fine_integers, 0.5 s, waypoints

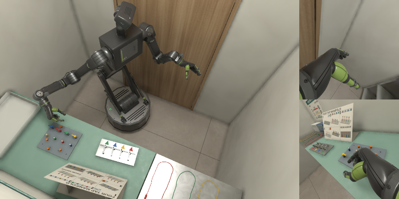R 118 -646 109, 54 54 -64, 69 -72 -3, 18, tips 15 24 124, 15 69 126, 6 44 74, -10 40 66, -21 39 59. L 521 278 184, 82 -30 -49, -29 -95 9, 96, tips 15 12 123, 21 -106 124, 4 -106 125, -13 -107 122, -28 -104 102. Base. Camera 1002 -687 1542, -35 36 -86, 68 73 3
11847,-64617,10878,-23984,-9433,-11016,1803,1459,2354,12441,1499,6946,12577,612,4367,7430,-997,4002,6611,-2150,3923,5946,52060,27792,18425,25169,-3063,14399,9600,1501,1198,12309,2111,-10567,12423,399,-10620,12530,-1255,-10690,12154,-2815,-10438,10222,0,0,0

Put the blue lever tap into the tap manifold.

5564,-77183,7125,-25537,-7806,-11417,1813,1470,2347,12443,1478,6984,12579,606,4361,7433,-1004,4013,6567,-2095,3937,5860,52034,27789,18427,25180,-3046,14371,9600,1500,1195,12310,2112,-10563,12425,399,-10616,12531,-1257,-10692,12153,-2816,-10435,10223,-6,3,3
